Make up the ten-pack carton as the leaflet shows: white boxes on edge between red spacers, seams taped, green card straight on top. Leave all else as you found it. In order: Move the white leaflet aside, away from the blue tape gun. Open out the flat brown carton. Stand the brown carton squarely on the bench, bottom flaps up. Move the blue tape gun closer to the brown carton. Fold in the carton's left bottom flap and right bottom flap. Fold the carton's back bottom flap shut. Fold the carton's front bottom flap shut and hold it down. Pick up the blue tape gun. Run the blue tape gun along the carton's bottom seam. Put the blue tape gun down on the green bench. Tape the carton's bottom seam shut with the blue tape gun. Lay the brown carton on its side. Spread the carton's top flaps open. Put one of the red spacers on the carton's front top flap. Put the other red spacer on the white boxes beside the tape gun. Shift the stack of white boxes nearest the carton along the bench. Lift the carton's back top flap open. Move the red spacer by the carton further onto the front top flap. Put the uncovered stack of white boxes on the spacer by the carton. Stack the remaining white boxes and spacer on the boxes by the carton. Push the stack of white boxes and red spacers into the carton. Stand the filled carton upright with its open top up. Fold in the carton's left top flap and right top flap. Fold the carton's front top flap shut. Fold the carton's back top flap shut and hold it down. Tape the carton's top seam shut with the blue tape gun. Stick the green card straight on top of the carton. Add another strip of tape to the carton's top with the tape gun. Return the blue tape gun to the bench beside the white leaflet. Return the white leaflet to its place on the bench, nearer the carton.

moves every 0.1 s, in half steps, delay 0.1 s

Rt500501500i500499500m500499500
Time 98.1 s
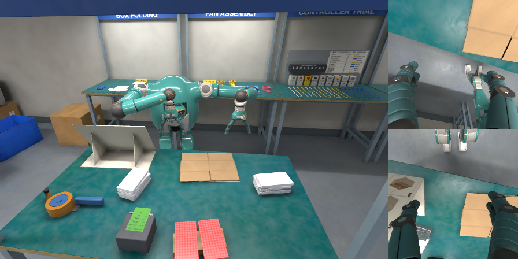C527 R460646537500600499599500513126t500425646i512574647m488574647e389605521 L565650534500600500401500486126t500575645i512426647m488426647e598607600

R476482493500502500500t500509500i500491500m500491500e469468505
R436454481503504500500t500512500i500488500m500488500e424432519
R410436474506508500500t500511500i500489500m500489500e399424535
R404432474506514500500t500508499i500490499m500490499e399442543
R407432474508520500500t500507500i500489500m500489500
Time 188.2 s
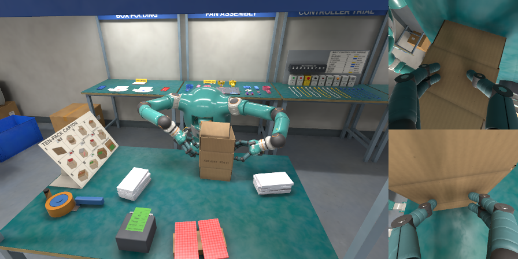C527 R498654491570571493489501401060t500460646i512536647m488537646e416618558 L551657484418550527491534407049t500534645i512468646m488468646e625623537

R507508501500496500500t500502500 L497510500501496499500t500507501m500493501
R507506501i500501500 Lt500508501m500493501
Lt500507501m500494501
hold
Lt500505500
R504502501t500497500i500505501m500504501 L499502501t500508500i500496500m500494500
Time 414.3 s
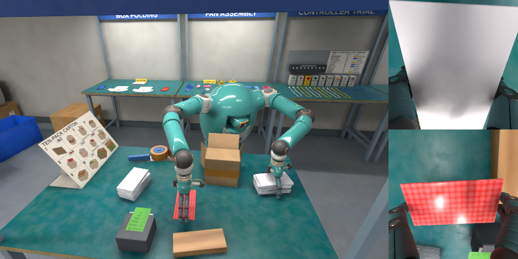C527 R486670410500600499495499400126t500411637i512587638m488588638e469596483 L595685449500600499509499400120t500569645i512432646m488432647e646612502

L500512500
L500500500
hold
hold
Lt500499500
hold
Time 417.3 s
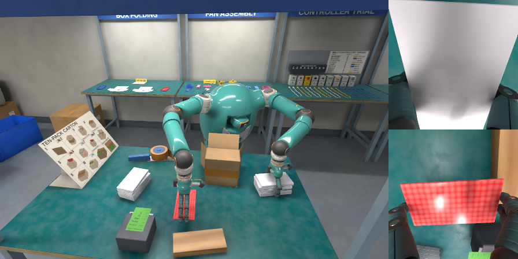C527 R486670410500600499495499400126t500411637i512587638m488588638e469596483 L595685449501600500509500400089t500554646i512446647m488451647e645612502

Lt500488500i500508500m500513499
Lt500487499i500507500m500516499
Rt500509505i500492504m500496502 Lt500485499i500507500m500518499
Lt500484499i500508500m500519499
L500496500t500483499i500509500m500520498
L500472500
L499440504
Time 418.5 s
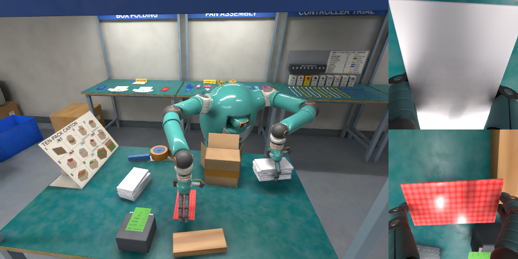C527 R486670410500600499495499400126t500412637i512587638m488588638e469596483 L592664457500600499507499400081t500551646i512452647m488453647e650600504

L467416569501506499500
L466414562500504500500
L461412558500504500500
L456412552501504499500
Rm500495503 L447416552500506500500
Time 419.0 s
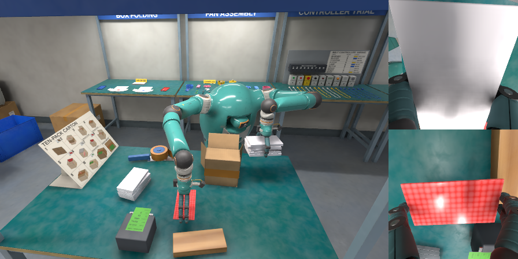C527 R486670410500600499495499400126t500412637i512587638m488588638e469596483 L581638477500600498502498400081t500551646i512452647m488453647e648584507

L436424552500506500500
L429432553500506500500e441450502
L422444555500506500500e436454504
L419458560500506500500
L418482565500506500500
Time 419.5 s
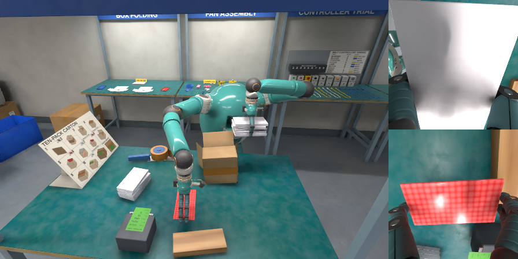C527 R486670410500600499495499400126t500412637i512587638m488588638e469596483 L564621490500600498497498400081t500551646i512452647m488453647e636574507

L419506563499506501500
L426540553499506501500
L436570541499506501500
L450592524
L463602511499504501500
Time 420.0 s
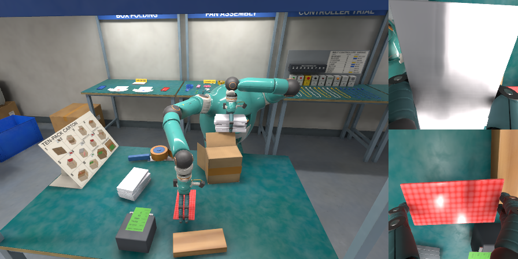C527 R486670410500600499495499400126t500412637i512587638m488588638e469596483 L543627506500600497491497400081t500551646i512452647m488453647e617573507

L472608503499506501500
L477606503
L487604510499506501500
L498610518499508501500
L511616517501506504500
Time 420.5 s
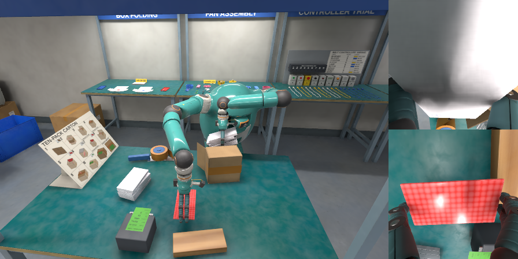C527 R486669411500600499495499400126t500412637i512587638m488588638e469596483 L535655509501600495487495401083t500552645i512452647m488452647e608586503

L520600517501504504500i500505500
L513558513500504503500
L503516506
hold
hold
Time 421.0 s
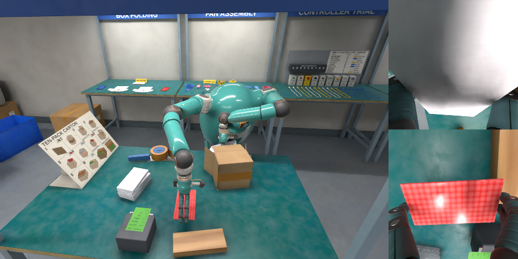C527 R486670410500600499495499400126t500412637i512587638m488588638e469596483 L538676513499600495483494402081t500551645i512453647m488453647e609597500

hold
hold
hold
L500498494 B498500500
L500498489 B495501500
L501498487 B493502500
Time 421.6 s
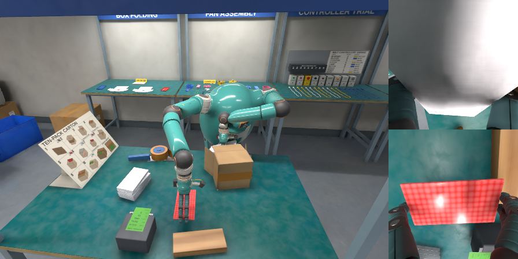C527 R485670411500600499495499400126t500412637i512587638m488588638e469596483 L538676512499600495483495402081t500551645i512453647m488453647e609597501

L502498484 B491502500
L500498477 B489502500
L499498476 B488503500
L500498475 B487503500
L500500472 B486503500
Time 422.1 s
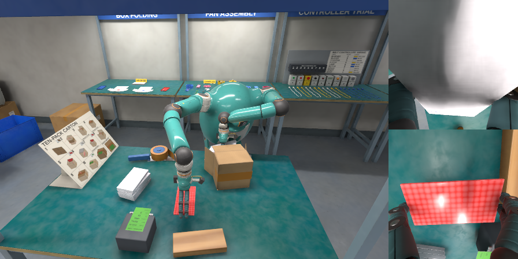C527 R485670417500600499495499400126t500412637i512587638m488588638e469596488 L538676512499600495483495402081t500551645i512453647m488453647e610598506

L500500472 B485503500
L500498472e503496500 B485503500
L500498472e503496500 B486503500
L499498473 B487503500
L500500475 B487503500
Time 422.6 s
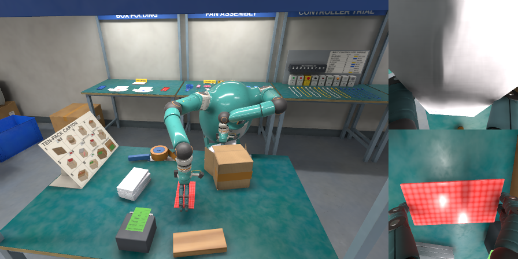C527 R485670425500600499495499400126t500412637i512587638m488588638e469596496 L538676512499600495483494402081t500551645i512453647m488453647e611598514

L500498480 B489503500
L500498483 B491502500
L500498486 B493501500
L499500490 B495501500
L500500494
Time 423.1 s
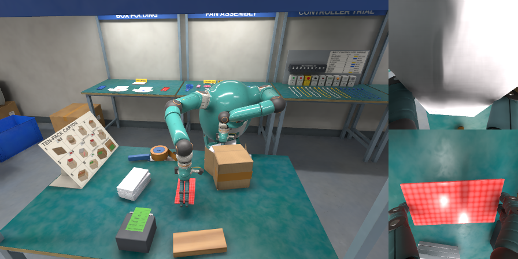C527 R485670430500600499495499400126t500412637i512587638m488588638e468596502 L538676513499600494483494402081t500551645i512453647m488453647e611599519

hold
hold
hold
hold
hold
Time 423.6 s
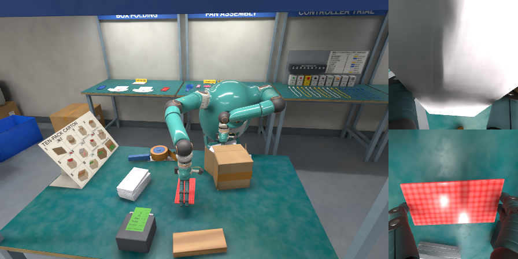C527 R485670431500600499495499400126t500412637i512587638m488588638e468596503 L538676513499600494483494402081t500551645i512453647m488453647e611599520

hold
hold
L507480510506500511500
L515462521510500521500
L527462519510500521500
L535474513510498518500
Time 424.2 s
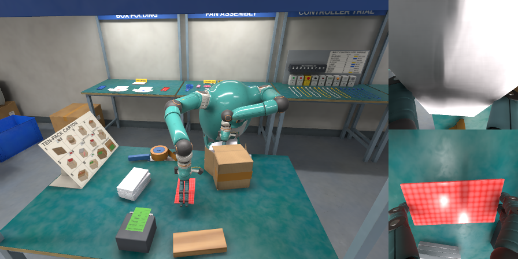C527 R485670431500600499495499400126t500412637i512587638m488588638e468596503 L539672515491600498483496401081t500551645i512453647m488453647e618598519

L544486505507498516500
L551492500503498514500
L555494499501500513500
L555494499503500511500
L552496496503498509500
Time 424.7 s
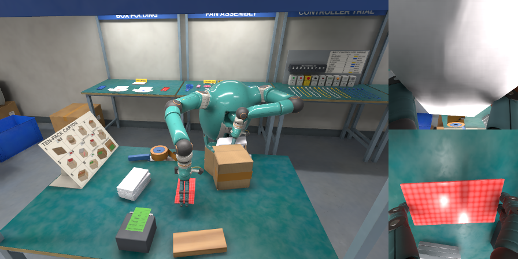C527 R485670431500600499495499400126t500412637i512587638m488588638e468596503 L552668516476597502485498401081t500551645i512453647m488453647e639600521

L552498493
L552498493
L552500493500500500500
L554500492
L552500490e542496523
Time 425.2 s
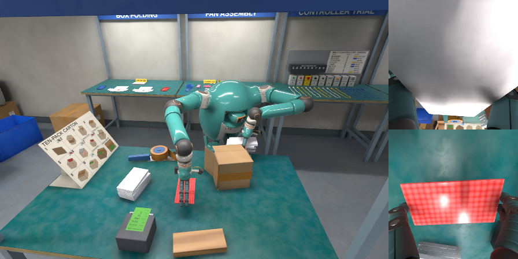C527 R485670431500600499495499400126t500412637i512587638m488588638e468596503 L566667515472596503486499401081t500551645i512453647m488453647e656602527

L551500492e541492524
L551500492
L552500490
L550502488
L547504479
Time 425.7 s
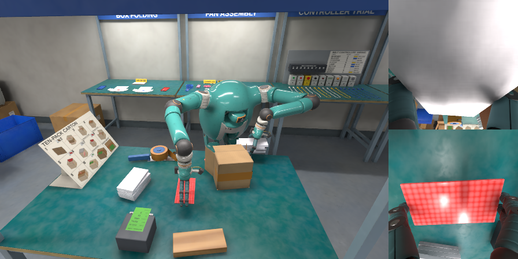C527 R485670431500600499495499400126t500412637i512587638m488588638e469596503 L581668512472596503486498401081t500551645i512453647m488453647e668601534

L543506472
L541508468
Rt500508505i500491505 L541508468
L541508468
L540510466
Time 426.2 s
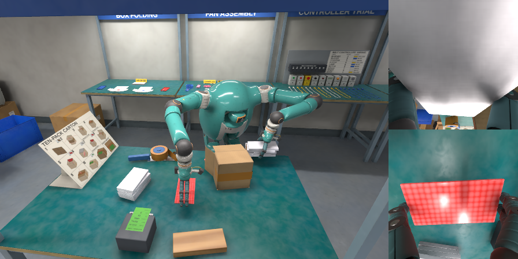C527 R485670431500600499495499400126t500412637i512587638m488588638e469596503 L593670505472596503486499401081t500551645i512453647m488453647e674603539

L533510462
L523510458
L516510453
L512510449e482502484
L509510449
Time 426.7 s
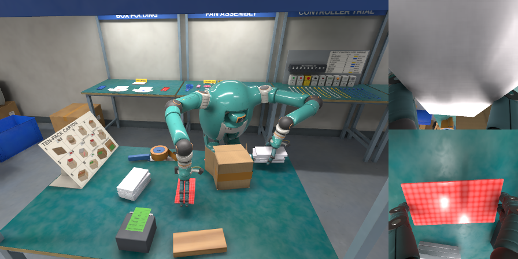C527 R485670431500600499495499400126t500411637i512587638m488587638e469596503 L602673494472596503486499401081t500551645i512453647m488453647e675606539

L509510449
L510512451
L510510453
L504506473
hold
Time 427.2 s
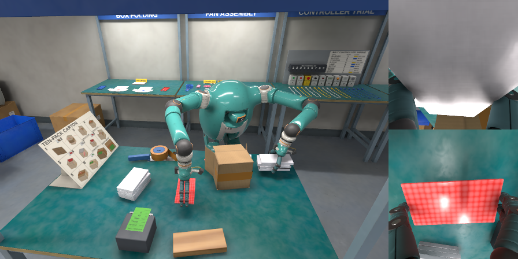C527 R485670431500600499495499400126t500411637i512587638m488587638e469596503 L604676480473596503486499401081t500551645i512453647m488453647e669608534

L500498500
hold
L501500499
L500516500
L500532500
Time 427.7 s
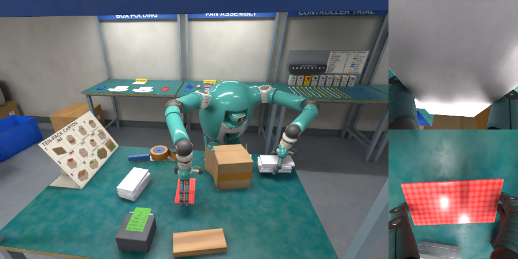C527 R485670431500600499495499400126t500411637i512587638m488587638e469596503 L605677479473596502486498401081t500551645i512453647m488453647e668609534

L500526500
hold
hold
hold
L500500500
L500506500
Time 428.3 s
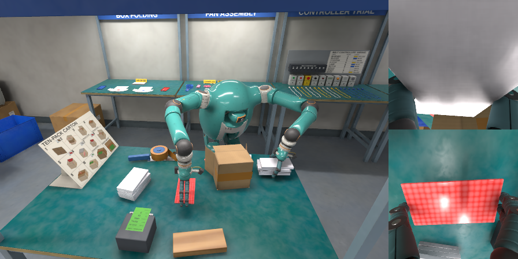C527 R485670431500600499495499400126t500411637i512587638m488587638e469596503 L605682479473596502486498401081t500551645i512453647m488453647e668611534

L500510500
L500510500
L500510500
L500510500
L500510500
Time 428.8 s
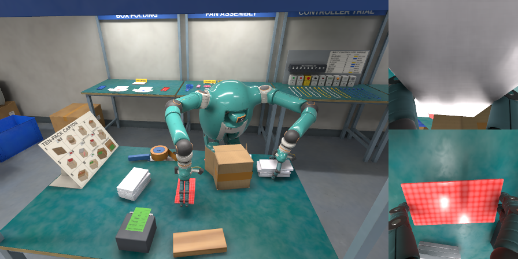C527 R485670431500600499495499400126t500411637i512587638m488587638e469596503 L605684479473596502486498401081t500551645i512453647m488453647e668613533

L500498500
hold
hold
hold
hold
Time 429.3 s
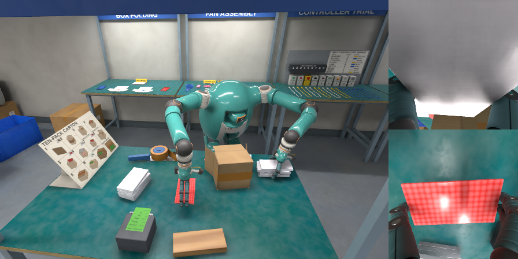C527 R485670431500600499495499400126t500411637i512587638m488587638e469596503 L604684479473596503486499401081t500551645i512453646m488453647e667613533

hold
L500500500t500491500i500503500m500510499
Lt500501500i500501500m500500501
Lt500502500i500498500m500499500
Lt500502500i500497500m500498500
Lt500503500i500496500m500497500
Lt500506500i500491500m500492500
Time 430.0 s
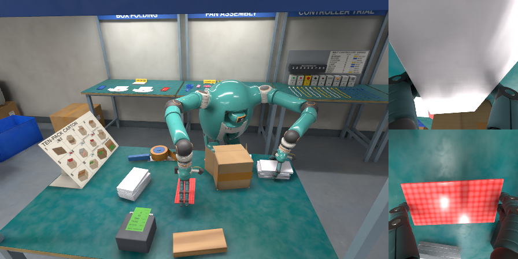C527 R485670431500600499495499400126t500411637i512587638m488587638e469596503 L604684479473596502486498401087t500554645i512451646m488451647e668613533

Lt500513500i500484500m500484500
Lt500512501i500483500m500483500
hold
Lt500506500
hold
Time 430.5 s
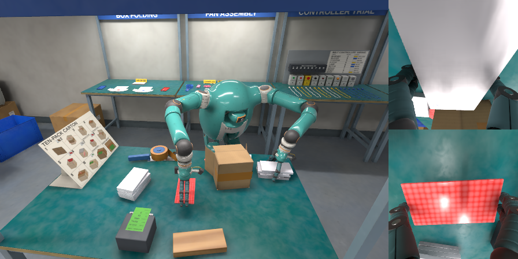C527 R485670431500600499495499400126t500411637i512587638m488587638e469596503 L604684479473596502486498401119t500568646i512432647m488432647e668613533

Lt500502500
hold
Lt500499500
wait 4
L500498500
hold
hold
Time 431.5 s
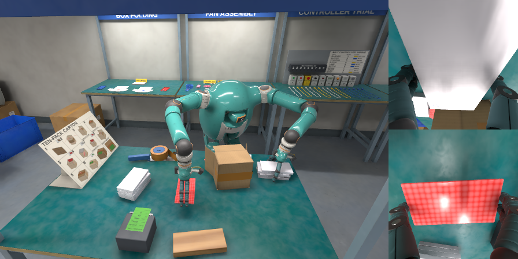C527 R485670431500600499495499400126t500411637i512587638m488587638e469596503 L605684479473596502486498401122t500570646i512431647m488431647e668613533

Rt500508504i500492504m500494503
L504486499
L511464500
L516448499
L516442499
L514442500
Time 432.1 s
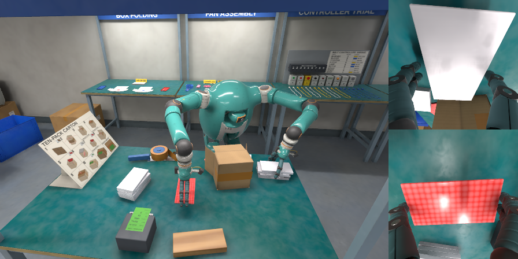C527 R485670431500600499495499400126t500411637i512587638m488587638e469596503 L607676478473596502486498401122t500570646i512431647m488431647e670608535

L511444500500500497500
L500448503499500487500
L483452508499500476500
L473458513497500469500
L472458514497500466500
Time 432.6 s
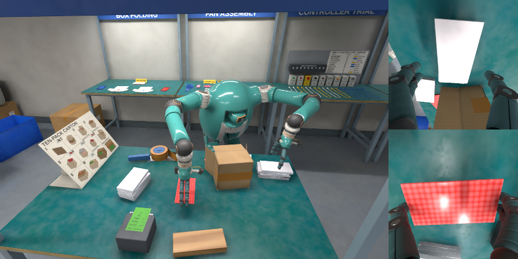C527 R485670431500600499495499400126t500411637i512587638m488587638e469596503 L607662479482598501486499401122t500570646i512431647m488431647e668600534

L479466510497500475500
L491484506
L499498501500500497500
hold
hold
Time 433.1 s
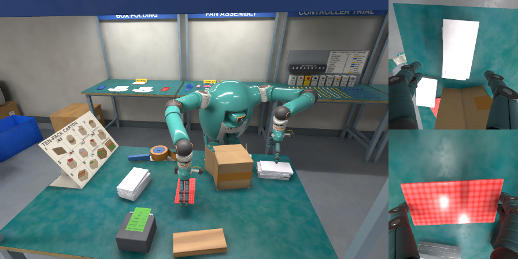C527 R485670431500600499495499400126t500411637i512587638m488587638e469596503 L603655481500600500486500401122t500570646i512431647m488431647e660593531

L477510542500504500500t500495500i500505500m500505500
L456520583500506500500e508496506
L449522596500506500500i500505500e503494503
L447522594500506500500t500500501i500501500m500501500e496494499
L446526593501506501500t500494501i500505501m500505501
